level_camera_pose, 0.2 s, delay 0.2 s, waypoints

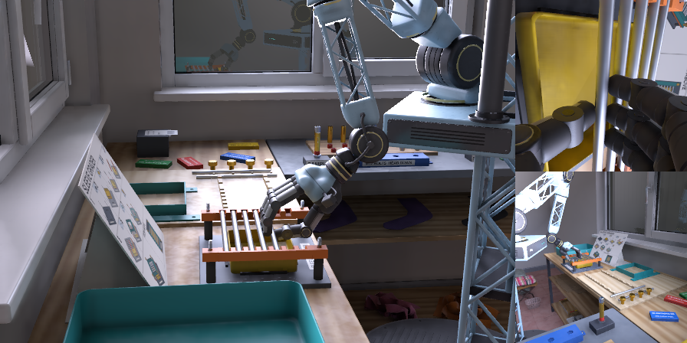R 39 545 1449, -73 68 -6, -68 -73 -6, 6, tips 0 -16 176, 30 13 178, 0 13 179, -30 13 178. Base. Camera 627, 0 28 96, 100 0 0
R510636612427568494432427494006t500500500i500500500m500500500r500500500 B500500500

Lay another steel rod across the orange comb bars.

R510636612427568494432427494009t500499500i500502500m500502500r500502500
